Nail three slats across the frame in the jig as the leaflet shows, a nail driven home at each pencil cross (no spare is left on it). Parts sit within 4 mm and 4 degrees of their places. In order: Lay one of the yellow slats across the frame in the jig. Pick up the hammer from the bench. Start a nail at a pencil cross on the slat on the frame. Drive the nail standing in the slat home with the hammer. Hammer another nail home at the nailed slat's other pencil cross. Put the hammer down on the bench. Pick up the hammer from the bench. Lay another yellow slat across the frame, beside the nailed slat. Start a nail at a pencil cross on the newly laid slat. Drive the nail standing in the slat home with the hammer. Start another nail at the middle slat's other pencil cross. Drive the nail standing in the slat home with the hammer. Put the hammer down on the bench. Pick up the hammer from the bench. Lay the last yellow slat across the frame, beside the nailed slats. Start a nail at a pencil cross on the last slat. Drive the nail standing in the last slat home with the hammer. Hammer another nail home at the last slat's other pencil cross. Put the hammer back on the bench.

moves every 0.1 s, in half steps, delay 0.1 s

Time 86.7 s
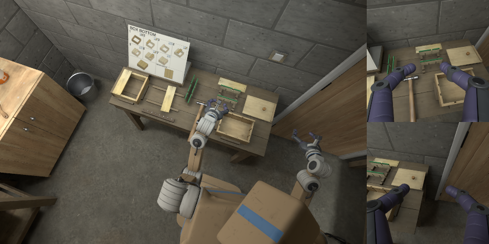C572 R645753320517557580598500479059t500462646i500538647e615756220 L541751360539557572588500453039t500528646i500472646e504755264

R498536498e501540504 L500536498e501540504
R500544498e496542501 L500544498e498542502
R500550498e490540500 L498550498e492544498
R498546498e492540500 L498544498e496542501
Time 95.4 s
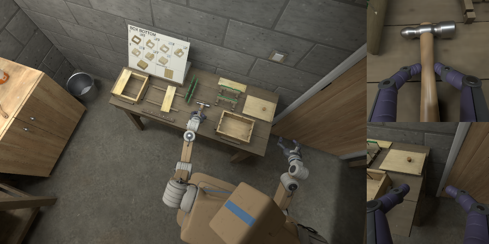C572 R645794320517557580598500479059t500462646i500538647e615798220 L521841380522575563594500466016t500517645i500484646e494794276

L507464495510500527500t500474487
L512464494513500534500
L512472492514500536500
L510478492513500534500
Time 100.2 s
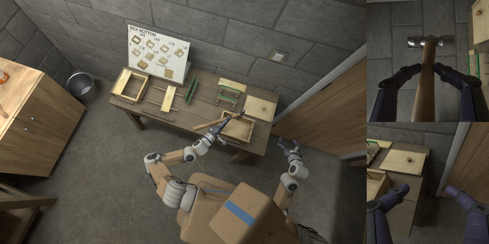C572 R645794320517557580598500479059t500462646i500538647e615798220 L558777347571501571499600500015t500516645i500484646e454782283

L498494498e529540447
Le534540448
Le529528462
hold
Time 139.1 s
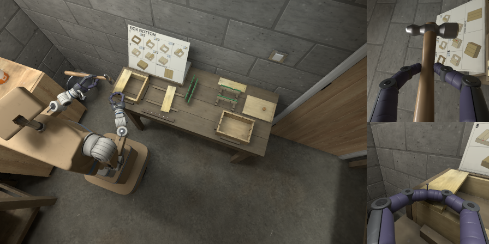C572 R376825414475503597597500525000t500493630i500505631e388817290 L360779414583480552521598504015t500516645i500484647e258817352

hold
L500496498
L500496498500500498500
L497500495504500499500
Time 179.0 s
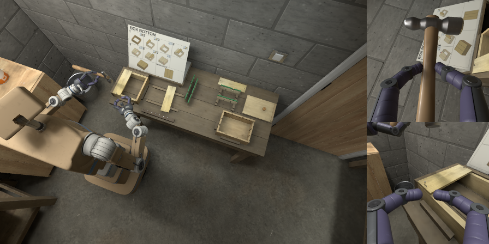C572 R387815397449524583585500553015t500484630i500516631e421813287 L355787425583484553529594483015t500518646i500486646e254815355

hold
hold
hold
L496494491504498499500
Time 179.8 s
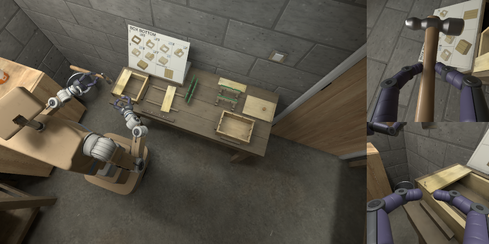C572 R387815397449524583585500553015t500484630i500516631e421813287 L355787423583483553527595487015t500518646i500486646e253816354

L506700448514500548500
L499536485502500509500
L495332540489500460500
L495330542489500460500
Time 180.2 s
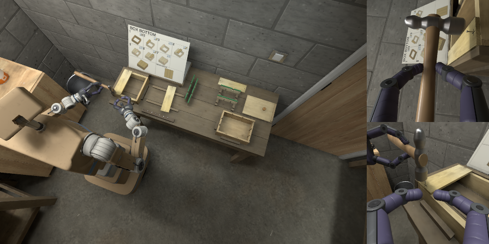C572 R387815397449524583585500553015t500484630i500516631e421814287 L355802419584492553515598490016t500519646i500486646e250816347

L496452507497500487500
L501616467508500527500
L504696446514500548500
L499536485504500509500
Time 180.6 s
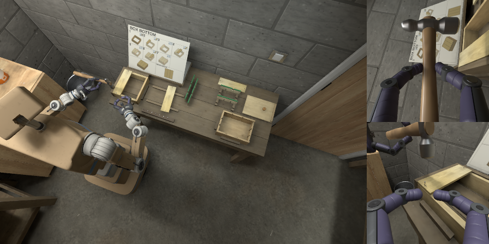C572 R387815397449524583585500553015t500484630i500516631e421813287 L355806419585494553513599490015t500519646i500487646e252816350

L495334540489500460500
L495332542489500460500
L496454507496502489500
L501614467508500527500i500536478
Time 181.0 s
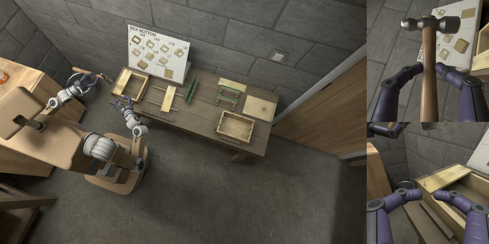C572 R387815398449524583585500553015t500484630i500516631e422813287 L355788423583484553526596487015t500519646i500487646e254816353

L504696446514500546500e474498453
L499536485505500507500
L495332540490500461500
L495328542489500460500i500537475
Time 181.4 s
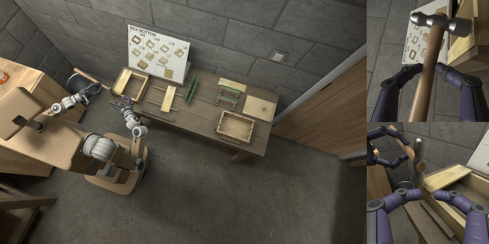C572 R387815397449524583585500553015t500484630i500516631e421813287 L355802419585491553516598491016t500518646i500486646e250816347

L496456507496500489500
L501614467506500526500
L504696446514500546500
L499542485504500509500
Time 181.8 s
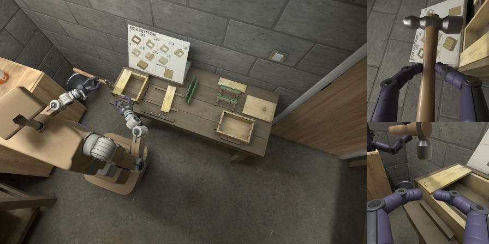C572 R387815397449524583585500553015t500484630i500516631e421813287 L355806419585494553512599490015t500518646i500486646e252816350

L495332542489500458500
L495332542489500460500
L495430513
L497486497499500496500i500536478
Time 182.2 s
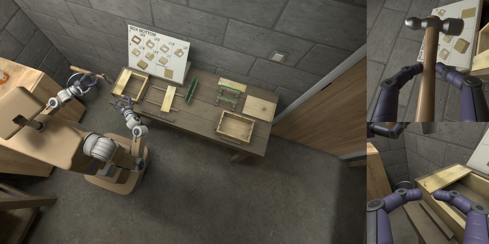C572 R387815398449524583585500553015t500484630i500516631e421813287 L355788423583484553527596487016t500519646i500487645e254816353

hold
hold
hold
hold
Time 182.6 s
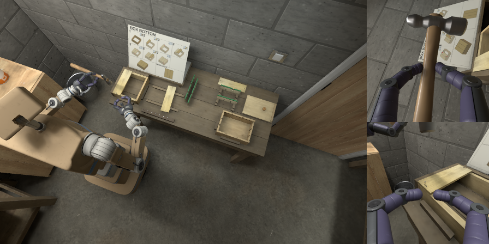C572 R387815397449524583585500553015t500484630i500516631e421813287 L354787423583484553527595487016t500519646i500486646e254816353

hold
L500496500495502495500
L501496504489502493500
hold
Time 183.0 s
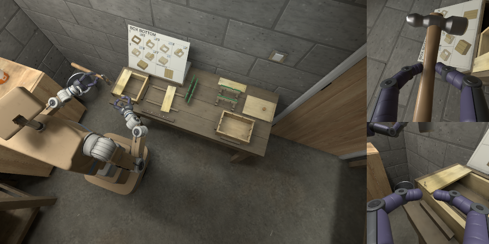C572 R387815397449524583585500553015t500484630i500516631e421813287 L355787424583484553529594484016t500519646i500486646e254816353

L501516494500500502500
L504624466510500529500
L504698446514500548500
L497542485502500511500
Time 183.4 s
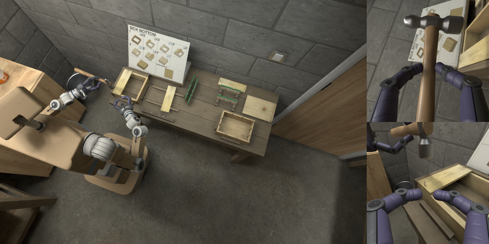C572 R387815397449524583585500553015t500484630i500516631e421813287 L356806420585494553515598486016t500519646i500486646e253816350

L495336540488500462500
L497334540488502462500
L498448510497500487500i500537476
L499614467508498527500e476500470
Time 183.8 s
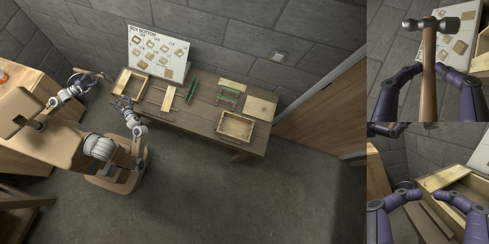C572 R387815398449524583585500553015t500484630i500516631e421813287 L355788424584485553528594482015t500518646i500486646e254816353

L502696445516500547500e470498452
L497540485504500509500e494500490
L495332540487500460500
L496332542487502460500
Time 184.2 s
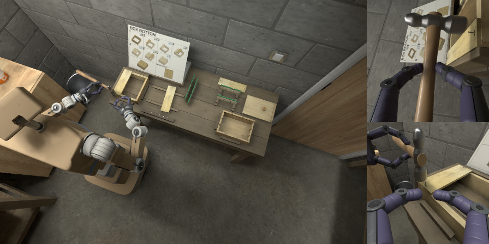C572 R387815397449524583585500553015t500484630i500516631e421814287 L355803420584492553517597486016t500519646i500486646e251816348

L498448510497502487500
L501616467510500527500
L503696443516498547500
L497536485502500509500
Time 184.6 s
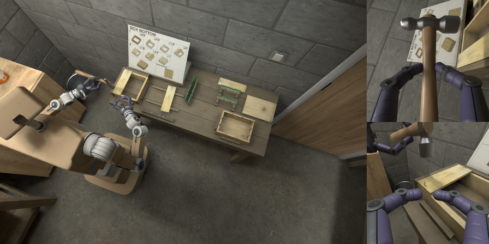C572 R387815397449524583585500553015t500484630i500516631e421813287 L356806420585494553515598486015t500519646i500487645e252816351

L495338538488500462500
L496334542488500462500
L498448510497500487500
L501616467508500527500
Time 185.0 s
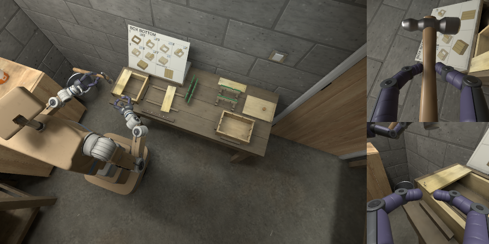C572 R387815398449524583585500553015t500484630i500516631e422813287 L355788424583485553528594482015t500518646i500487645e254816353

L502696445516500547500
L497534487505500507500
L495338538489500460500
L496328542487500460500i500535478
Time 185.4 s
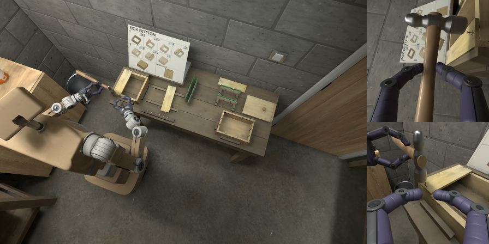C572 R387815397449524583585500553015t500484630i500516631e422814287 L355796422584488553523596485015t500519646i500487646e253816351

L498452510496500489500
L501614467508500527500
L502694445516500547500
L497534485505500507500
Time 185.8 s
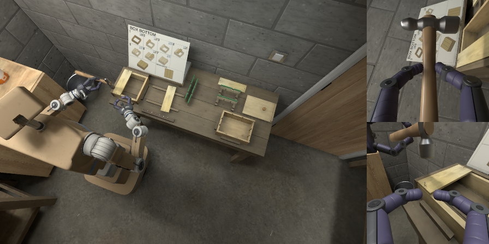C572 R387815397449524583585500553015t500484630i500516631e421813287 L356806419585495553515598486015t500519646i500487645e253816350

L495336540489500460500
L496334542486502462500
L498450510494502488500
L499614467508500527500
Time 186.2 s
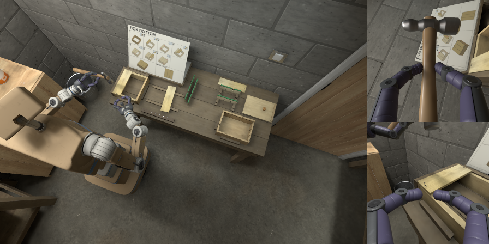C572 R387815398449524583585500553015t500484630i500516631e421814287 L355789424584486553527594482015t500518646i500486646e254816353

L503696443516498547500e472498451
L498540483504500509500e492498492
L495336540489500460500i500537476e520500546
L496332542489500460500e526500549
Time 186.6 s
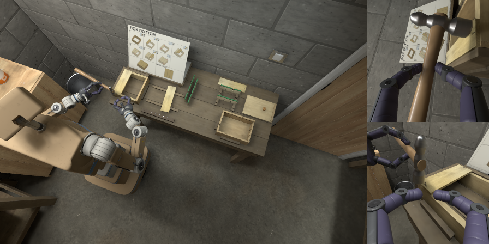C572 R387815397449524583585500553015t500484630i500516631e421814287 L355802420585492553517597486016t500518646i500486646e251816347

L498452510496500489500e508500512
L501612467508500527500
L502696445516500547500
L497538485505500507500
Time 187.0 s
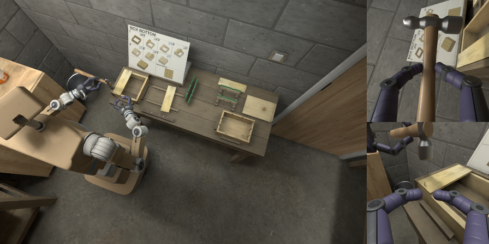C572 R387815397449524583585500553015t500484630i500516631e421813287 L356806419585495553515598486016t500518646i500486646e252816350

L495338538489500460500
L496326542487500460500
L498454510496500489500
L501614467508500527500
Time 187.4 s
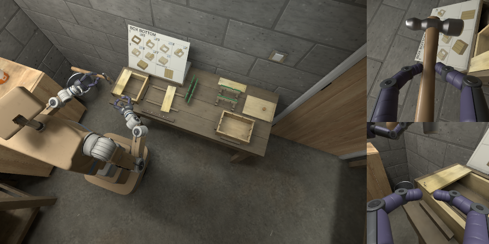C572 R387815398449524583585500553015t500484630i500516631e421813287 L355788424583485553528594482016t500518646i500486645e254816353

L502696445516500547500
L497536485505500507500
L495338538489500460500
L496332542486502462500i500536478
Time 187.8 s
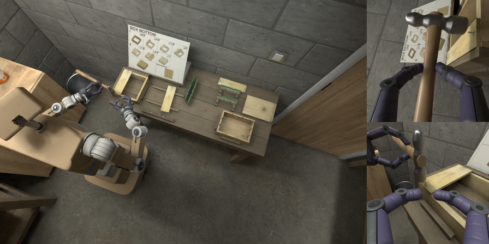C572 R387815397449524583585500553015t500484630i500516631e421813287 L355803420584492553518597487016t500519646i500486645e251816347

L496430516
L496486499499500496500
hold
hold
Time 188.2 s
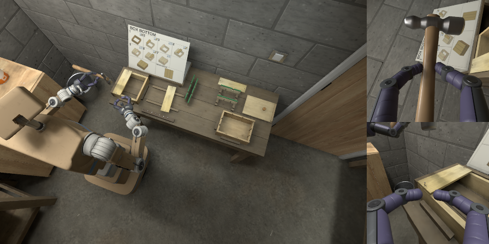C572 R387815397449524583585500553015t500484630i500516631e421813287 L355788424583485553529594482015t500518646i500486646e254816353

hold
hold
hold
L498494498502500500500
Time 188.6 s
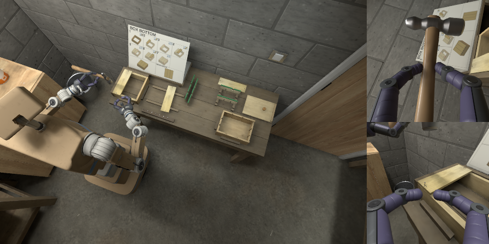C572 R387815397449524583585500553015t500484630i500516631e421813287 L355788424583485553529594482015t500518646i500486646e254816353

L499514494505500507500
L503622468513498534500
L504698448516498549500
L500540484502500509500
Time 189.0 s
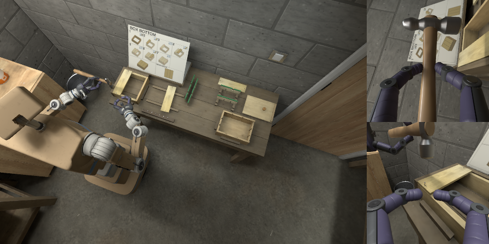C572 R387815397449524583585500553015t500484630i500516631e421813287 L356805420585495553513598488015t500518646i500486646e253816350

L496336536489502460500
L496330542489502460500
L498452510496500489500
L501614467508498527500
